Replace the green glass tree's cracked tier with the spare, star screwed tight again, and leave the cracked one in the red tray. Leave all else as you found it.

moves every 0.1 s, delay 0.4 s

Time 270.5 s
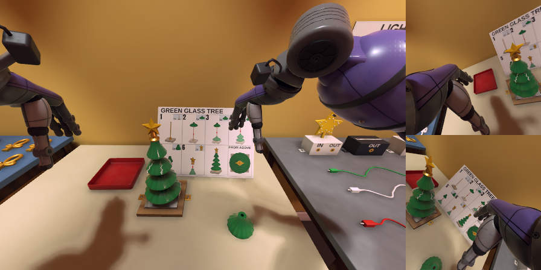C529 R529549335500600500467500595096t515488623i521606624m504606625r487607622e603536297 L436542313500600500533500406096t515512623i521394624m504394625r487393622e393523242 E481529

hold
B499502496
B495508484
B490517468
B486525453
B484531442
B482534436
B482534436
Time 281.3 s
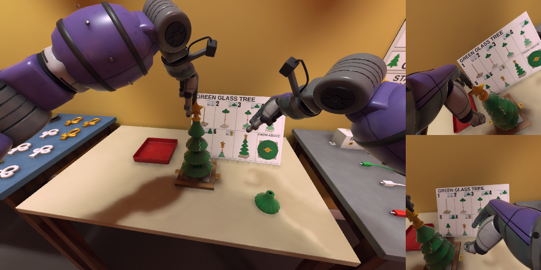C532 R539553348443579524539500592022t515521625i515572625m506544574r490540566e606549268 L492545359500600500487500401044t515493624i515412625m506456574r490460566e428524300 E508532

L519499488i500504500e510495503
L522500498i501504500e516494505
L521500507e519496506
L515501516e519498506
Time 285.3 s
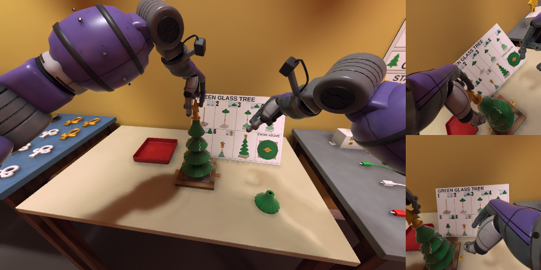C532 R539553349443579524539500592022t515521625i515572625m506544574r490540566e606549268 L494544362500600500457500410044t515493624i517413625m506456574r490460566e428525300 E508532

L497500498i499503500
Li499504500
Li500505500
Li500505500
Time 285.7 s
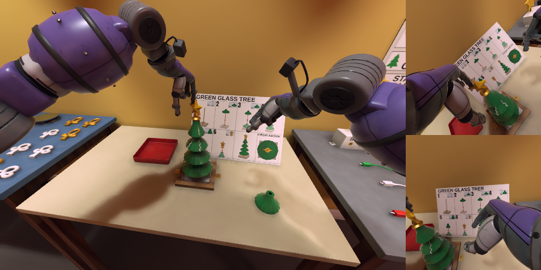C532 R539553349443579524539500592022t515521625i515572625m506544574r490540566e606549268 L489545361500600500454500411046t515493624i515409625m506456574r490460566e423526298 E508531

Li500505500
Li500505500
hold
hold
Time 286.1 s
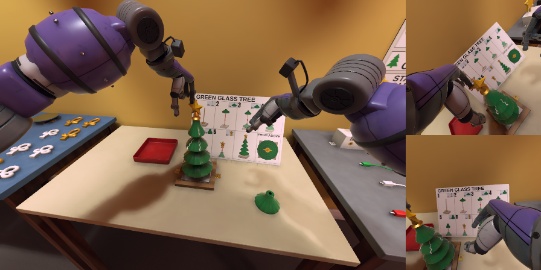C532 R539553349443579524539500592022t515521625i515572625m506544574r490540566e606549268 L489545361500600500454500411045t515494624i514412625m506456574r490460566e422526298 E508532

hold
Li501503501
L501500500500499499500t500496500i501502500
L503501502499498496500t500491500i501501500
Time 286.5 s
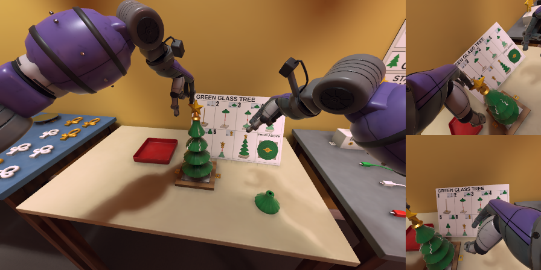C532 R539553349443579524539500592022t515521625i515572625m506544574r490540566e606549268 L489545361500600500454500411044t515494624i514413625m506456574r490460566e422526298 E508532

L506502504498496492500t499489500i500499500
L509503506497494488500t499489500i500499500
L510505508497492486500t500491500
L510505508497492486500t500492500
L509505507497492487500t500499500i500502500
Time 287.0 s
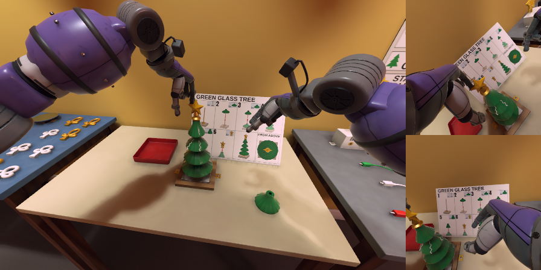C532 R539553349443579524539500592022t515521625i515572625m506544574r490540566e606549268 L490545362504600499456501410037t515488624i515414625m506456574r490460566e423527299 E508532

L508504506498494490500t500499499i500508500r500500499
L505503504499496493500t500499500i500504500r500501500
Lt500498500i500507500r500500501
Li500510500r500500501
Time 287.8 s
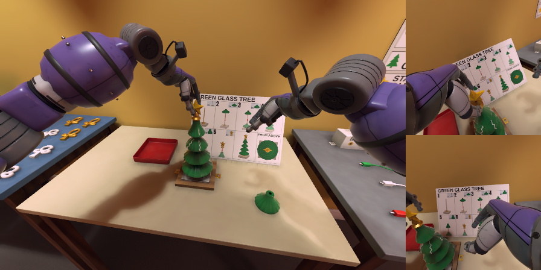C532 R539553349443579524539500592022t515521625i515572625m506544574r490540566e606549268 L497548366531595496471505404021t515476624i515423625m506456574r490460567e422533299 E508532

Lt500497500
Lt500496500i500505500
Lt500496500i500505500
Lt500496500i500505500
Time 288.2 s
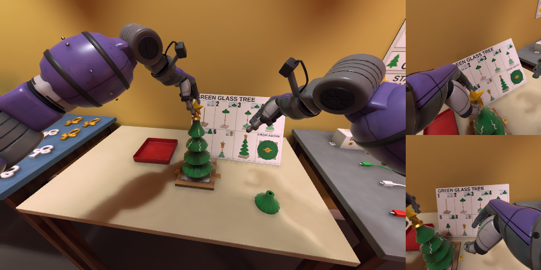C532 R539553349443579524539500592022t515521625i515572625m506544574r490540566e606549268 L497548366531595496471505404013t515472624i515431625m506456574r490460567e422533299 E508532

Lt500496500i500506500
Lt500496500i501506500
Lt500496500i500501500
Lt500496500
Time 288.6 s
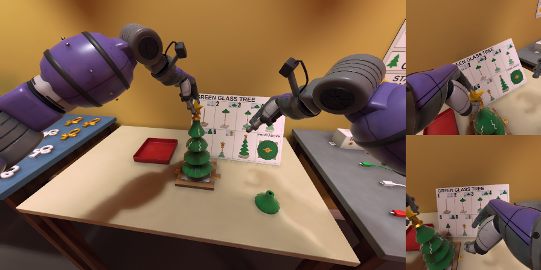C532 R539553349443579524539500592022t515521625i515572625m506544574r490540566e606549268 L497548366531595496471505404007t515468624i515437626m506456574r490460567e422533299 E508532

Lt500499500i501505499
Lt501495498i502511497m500500499r500500498
Lt501492497i502514496m500500497r500500497
L501500500499498500500t501491497m500500497r500500497
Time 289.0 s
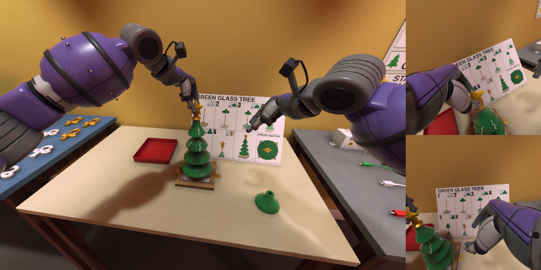C532 R539553349443579524539500592022t515521625i515572625m506544574r490540566e606549268 L497548366531595496471505404001t515464625i515439626m506456574r490460567e422533299 E508532

L501499499500491500500t501490496i502514495m500500497r500500497
L500499498500484500500t501488496i503515495m500500497r500500497
L500499498500481500500t502486495i503516494m500500497r500500497
L500499498500480500500t503485495i503518493m500500497r500500497
L500498498500481500500m500500497r500499497e504492501
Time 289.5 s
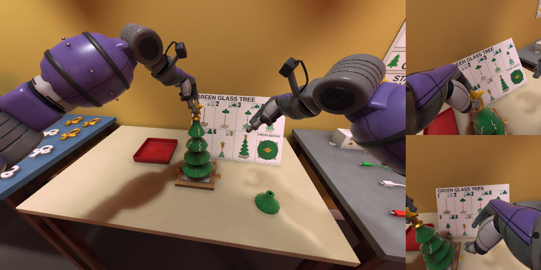C532 R539553349443579524539500592022t515521625i515572625m506544574r490540566e606549268 L497548366531595497476505403000t515463624i516442626m506456571r490460563e423533299 E508531

L501498498500481500500m500500497r500499497
L501498499501480500500m500500497
L501498498501481500500
L501498498500480500500m500499498r500499499
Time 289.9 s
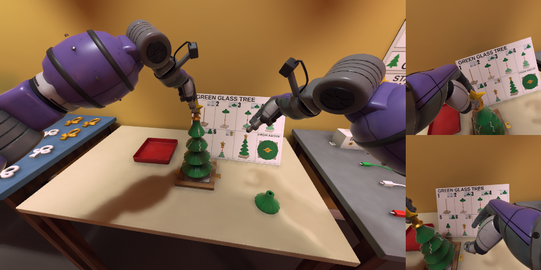C532 R539553349443579524539500592022t515521625i515572625m506544574r490540566e606549268 L497548366531595504500505400000t514462624i517442626m506456567r490460560e424531299 E508531

L501498499500480500500t504485495m500499498
L501500500500481500500
L501500499500482501500t503484494r500499499e517491504
L501498499500485501500
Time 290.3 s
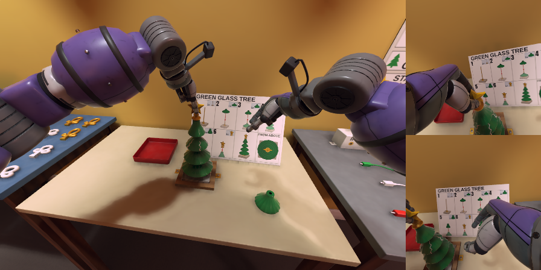C532 R539553349443579524539500592022t515521625i515572625m506544574r490540566e606549268 L497547366529595513527505404000t514462624i517443625m506456564r490459557e428528301 E508532

L500493499500488500500
L498485499499491500500
R497499501 L492478497500495500500
R488499505 L474483493500501500500
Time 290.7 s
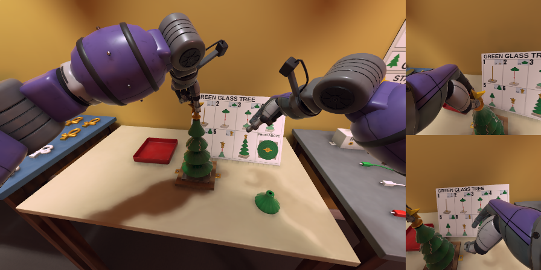C532 R539553349443579524539500592022t515521625i515572625m506544574r490540566e606550268 L498547366524595521553505416000t515462624i517443625m506455563r490457556e434526303 E508531

R477499509 L459497489500505500500
R465498514 L455519489500507500500t503488496i501513496
R459499517 L462537490500508500500i501512496e451523481
R456501519 L469549492499509500500t503486495i502514495e455526479
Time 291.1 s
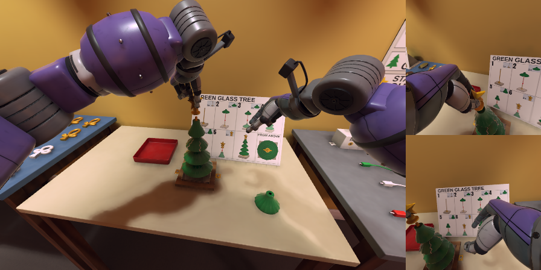C532 R538553349443579524539500592022t515521625i515572625m506544574r490540566e605549269 L495541365522595523560505420000t515462624i517443625m506455563r490457556e433523302 E508532

R456505519 L474552493499508500500t503484494i503516493e464526480
R457507518 L478553494500507500500e468525479
R459512516t500502500 L478555494500507500500t502487495i502513495
R467510514t500507499i500495499m500500499r500500499 L479553494500507500500t502493498i501507498
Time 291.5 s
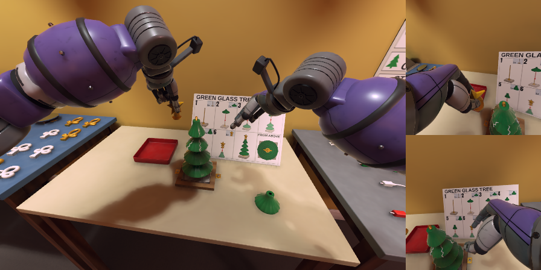C532 R521553356443579524539500592022t515521625i515572625m506544574r490540566e593548279 L477553360524595520550505414000t516462624i516443626m506455562r490457556e414531294 E508532

R474510511t500502500i500497500m500499500r499500500 L478555494499508500500t501494498
R482507508t500506499i500495499m500500499r500500499 L478553494500508500500i501507498m500500501
R487505505t500499500i500501500 L479553494500507500500t501492497i501509497e482515478
R492503503t500504500i500497500m500500501r500500501 L480553494500506500500t501492498i501508498e486513481
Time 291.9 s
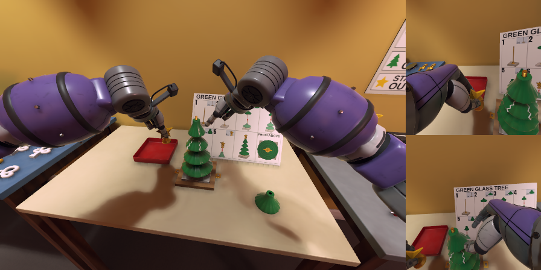C532 R505557363443579524539500592019t515523624i515571625m506544574r490540566e579548287 L468575357526595517541505409000t516462624i516443625m506455562r490457556e402542286 E508532

R496501502m500500501r500500501 L481548495500504500500t501491497i501509497e489511484
Rt500504500 L485538496500502500500t501489496i502511496e493509489
Rt500504500i500496500 L491524498i502512496m500500499
Ri500501500 L496513499t501493498i501507498
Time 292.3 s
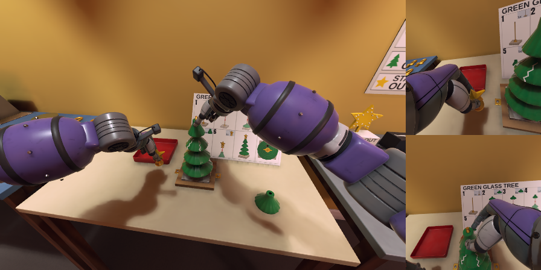C532 R499559365443579524539500592015t515526624i516569625m506544573r490540565e574549289 L461594355527595514532505406000t516463624i516443625m506455563r490457556e395548277 E508532

Rt500503499i500497499 L499504500
Rt501509497i501490497m500500497r500500497 Lm500500501r500500501
Rt501514495i502484495
Rt501515495i502484495m500500497r500500497
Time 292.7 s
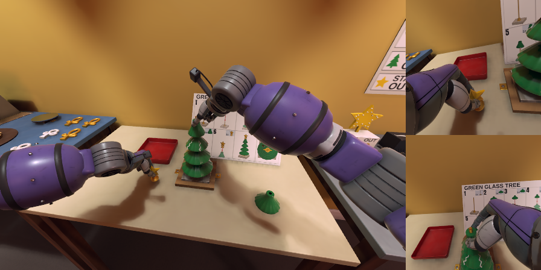C532 R498559365443579524539500592010t515530624i515567625m506543574r490540566e573549289 L455609354528595514530505405000t516463624i516443626m506455563r490457556e393551274 E508532

Rm500500497r500500497
Rt502514496i502485496m500500497
Rm500500497r500500497
Rt503517495i503482495m500500497r500501497 L500501500t501491497i501509497
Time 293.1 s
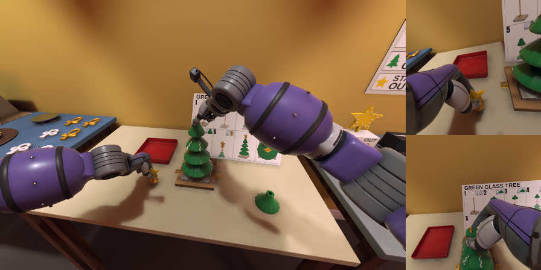C532 R498559365443579524539500592008t515531624i516565625m506543571r490540563e573549289 L455609354528595514530505405000t516463624i516443626m507455563r490457556e393551274 E508532

Rt503518494i503481494m500500497 L500504500
Rt503520493i503480493m500500497r500501497 L500507500m500500499r500500499
Rm500500497r500501498 L500508500
R500496500m500501498r500501498 L500507500t501494498i501506498
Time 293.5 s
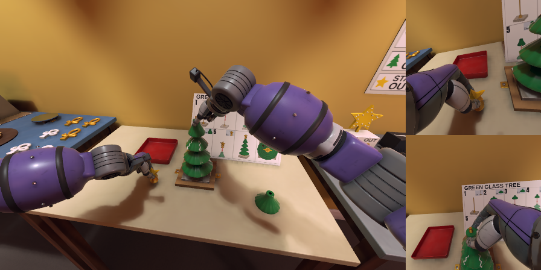C532 R498559365443579524539500592008t515531624i516565625m506544567r490541559e573549289 L455609354528595514530505405000t516463624i516443626m507455563r490457557e393551274 E508532

R500485500r500501499 Lt500499500i500501500m500500501r500500501
R500471500 Lt500501500i500499500r500500501
R500458499 Lt500501500i500499500
R503452498 Lt500502500i500498500
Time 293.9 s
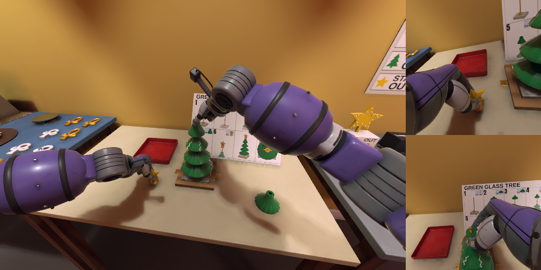C532 R499559365444579524539500592008t515531624i516565625m506544564r490542556e573548289 L455612354528595514530505405000t516463624i516443626m507455563r490457556e393553274 E508532

R511454493500499500500 Lt500502500i499498500
R521465486500497500500 L500497500t500507500i499493500m500500502r500501502
R532489479500496500500 L498485499t500510500i500490499m500501505r500501505
R536513476500495500500 L498472499500501499500t500502500i500498500m500502507r500502506
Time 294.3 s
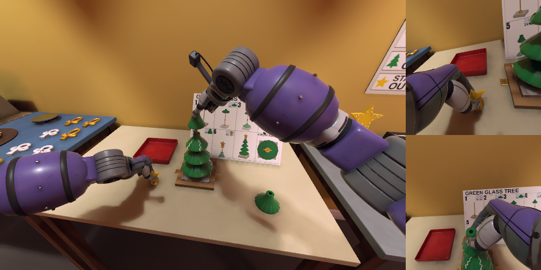C532 R499544365443579524539500592008t515532624i516565625m506545563r490543556e572540290 L455612354528595514530505405002t516465624i516441626m507455564r490457557e393553274 E508532

R533532479500494500500 L501459501500502498500t500504500i500496500r500502506
R525542483500494500500 L507453503500502497500t500506500i500494500m500499503r500501504
R520550487499494500500 L516451508500503494500m500500502e502483507
R518551488499494500500 L524454511500504492500m500500502r500500501
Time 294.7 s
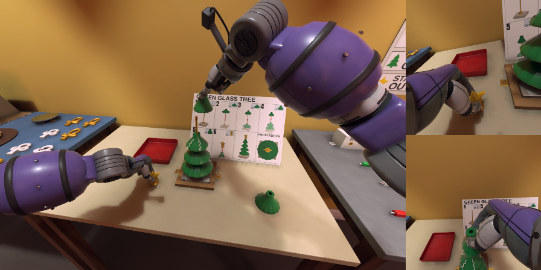C532 R508537359443579522535500593008t515532624i516565625m506545563r490543556e583539286 L455608353528595514530505405014t516473624i515433625m507456567r490458560e392551273 E508532

R517552489499495500500 L528456513501505491500m500500502r500500501
R517551489500495500500 L531456514501505490500
R516551489500495500500 L532458514501505489500
R516551489500494500500 L535464514501506489500
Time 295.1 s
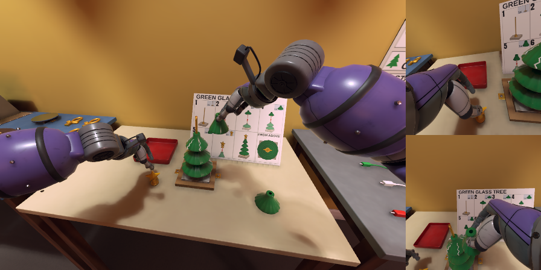C532 R518554352441579517528500596008t515532624i516565625m506545563r490543556e595551277 L459589355534593513527503404021t515478624i515427625m507456572r490460565e393545275 E508531

R516552490499495500500 L542478512501506489500
R515552491500495500500 L546492510501505489500t500497500i500503500e522503520
R512552493500496500500 L542505507500504491500t500495499i500505499
R509548494 L533508505501503494500t499500500i499500500
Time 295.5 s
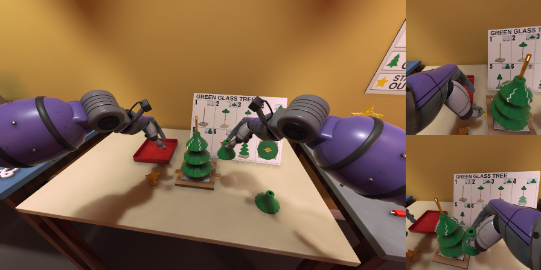C532 R526577347440579512520500598008t515532624i516565625m506545563r490543556e603562267 L474570362550586510519501402022t515479624i515427625m507456574r490460566e399542282 E508532

R505541496 L524509503t500498500i500503500
R502531498 L517506502t500493499i501508499m500500498r500500498
R500522500 L510504501t500499500i500502500m499500501r500500501
R500514500t502513496i502487496 L505502501t500497500i500501500r500500501
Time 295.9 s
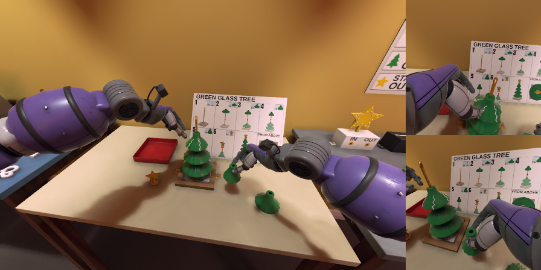C532 R531598344439579509514500599008t515532624i516565625m506545563r490543556e606569259 L491569365560579507512500401018t515476624i515430625m507456574r490460566e407544290 E508531

R500507500t500503499i500497499 Lt500499501i500498501
Rt500499500i500501500 Li500499500
R500500500500499500500t500499500i500501500 Lt500497500
Rt500498500i500502500 Lt499496500
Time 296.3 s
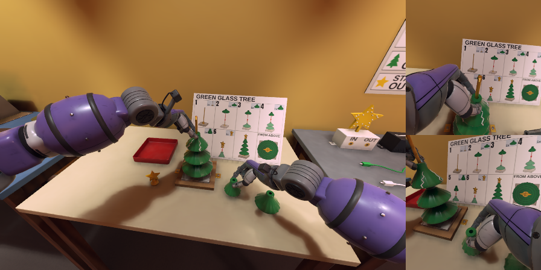C532 R531609343439579509514500599008t515531624i516565625m506545563r490543556e606574257 L496571366561579508512500401014t515473624i515432625m506456574r490460566e410546292 E508532

R500500500500500500500t500498500i500502500 Lt499496500i499499500
Rt500492500i500506500m500499503r500499502 Lt500498500i500502500
Ri500505500m500500506r500499505 Lt501491497i501510498m500500498r500500498
Ri500503500m500499507r500498506 Lt502483494i502518495m500500497r500500497
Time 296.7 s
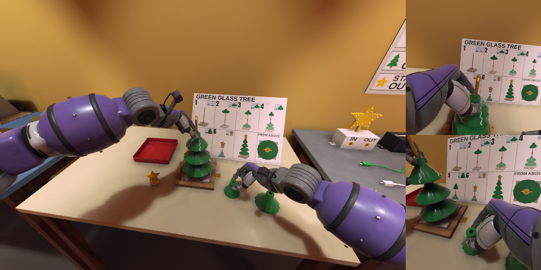C532 R531609343439579508513500599012t515529624i515567625m506545563r490543556e606574257 L497571366561579508512500401011t515470624i516431625m506456574r490460566e410546292 E508532

Rm500500506r500498506 Lt502481493i502519494m500500497r500500497
Rm500500505r500499505 Lt502480493i503520494m500500497r500500497
Lm500500497r500500497
Lm500500497r500500497
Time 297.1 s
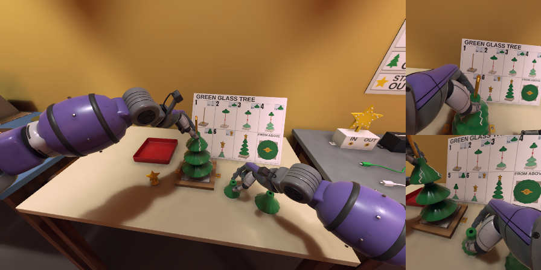C532 R531609343439579509514500599021t514522624i515573625m506544569r490541561e606574257 L497571366561579508512500401008t515468624i516433625m506456573r490459565e410546292 E508532

Rr500500501 Lm500500497r500500497
hold
Lm500500497r500499497
hold
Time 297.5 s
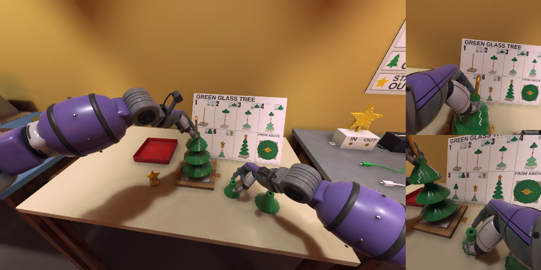C532 R531609343439579509514500599022t514521624i515573625m506544574r490540565e606574257 L497571366561579508512500401007t515467624i516434625m506456569r490459561e410546292 E508532

Lm500500497
Lr500499499
R501497500 L500496500
R502488500 L500484500t503481493m500499499r500499499
R505476499 L500468500
R511466497500501500500 L500452500e502477503
